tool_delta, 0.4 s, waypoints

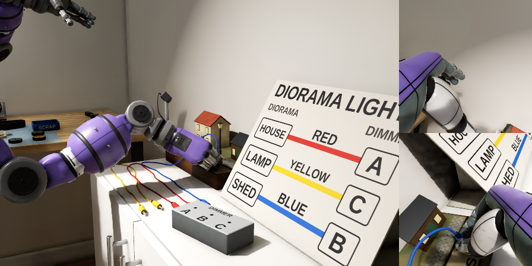R 41 298 1024, 57 59 58, 65 11 -75, 0, tips 14 35 125, 16 55 126, 7 45 62, -10 44 56. L -352 -53 1299, 78 60 -17, -30 13 -94, 96, tips 15 12 123, 21 -106 124, 4 -106 125, -13 -107 122. Base. Camera 1159, 0 22 98, 100 0 0

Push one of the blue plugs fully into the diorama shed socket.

R496500503500499500499t502528488i506473486m500500500r500500500 L500500501 B500500500
